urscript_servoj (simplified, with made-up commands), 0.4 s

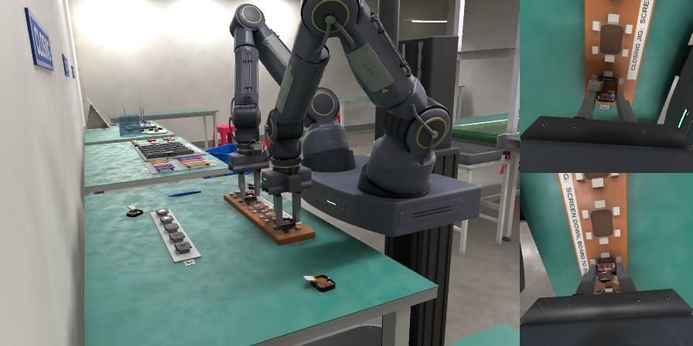R joints 13 30 17 138 -66 31 -26, 298 -194 51, 0 0 -100, 100 1 0, 34. L joints -5 47 30 129 -68 43 4, 295 50 49, 0 0 -100, -100 -1 0, 34. Torso joints 528. Base. Camera 693 865 388, -36 -90 -24, -92 38 -4
right: servoj([0.2295, 0.5221, 0.2883, 2.4027, -1.1534, 0.5458, -0.4613])
right: rq_move(176)
left: servoj([-0.0898, 0.8225, 0.5185, 2.2578, -1.1894, 0.7462, 0.0701])
left: rq_move(176)
set_torso([0.528])
set_base([0.000, 0.000, 0.0000])

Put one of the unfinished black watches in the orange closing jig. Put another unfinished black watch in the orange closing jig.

right: servoj([0.2073, 0.5655, 0.2485, 2.4031, -1.2317, 0.5164, -0.3887])
right: rq_move(189)
left: servoj([-0.1001, 0.8497, 0.4929, 2.2532, -1.2259, 0.7284, 0.0973])
left: rq_move(189)
set_base([0.000, 0.000, 0.0001])
